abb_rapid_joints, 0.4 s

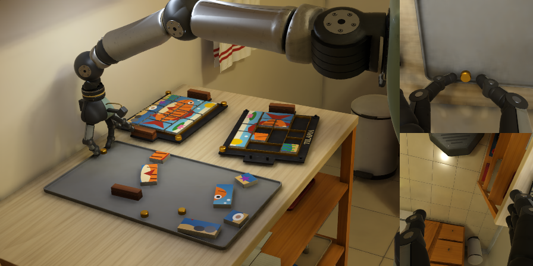R joints 129 0 -110 107 -59 32 110, 404 73 1057, 0 0 -100, 0 100 0, 126, tips 0 -75 145, 23 74 147, 0 74 147, -23 74 147. L joints -63 107 -9 39 -28 56 67, 279 865 875, 0 -2 -100, -96 29 -1, 29, tips 0 24 145, 23 -103 128, 0 -23 146, -23 -103 129. Torso joints 739. Base. Camera -1057 203 1632, 86 25 -45, 25 -97 -6
T_ROB_R: MoveAbsJ [129.3,-0.3,-109.9,107.4,-58.6,31.6,109.6], vmax, fine, tool0;
T_ROB_R: g_MoveTo 126.1;
T_ROB_R: Set_thumb [0.0,-75.3,145.1];
T_ROB_R: Set_index [23.0,73.6,146.7];
T_ROB_R: Set_middle [0.0,73.6,146.7];
T_ROB_R: Set_ring [-23.0,73.6,146.7];
T_ROB_L: MoveAbsJ [-63.3,107.3,-9.4,39.5,-28.4,55.8,66.9], vmax, fine, tool0;
T_ROB_L: g_MoveTo 29.3;
T_ROB_L: Set_thumb [0.0,24.5,144.9];
T_ROB_L: Set_index [23.0,-103.1,128.3];
T_ROB_L: Set_middle [0.0,-22.5,146.2];
T_ROB_L: Set_ring [-23.0,-102.7,129.1];
Set_torso [739.2];
Set_base [0.0,0.0,0.0];

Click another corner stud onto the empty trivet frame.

T_ROB_R: MoveAbsJ [129.3,-0.4,-110.1,107.1,-58.6,31.7,109.4], vmax, fine, tool0;
T_ROB_L: MoveAbsJ [-65.5,107.6,-8.3,39.3,-26.9,55.8,67.9], vmax, fine, tool0;
T_ROB_L: g_MoveTo 29.5;
T_ROB_L: Set_thumb [0.0,24.6,145.0];
T_ROB_L: Set_index [23.0,-101.3,130.1];
T_ROB_L: Set_middle [0.0,-22.8,146.3];
T_ROB_L: Set_ring [-23.0,-103.1,129.3];
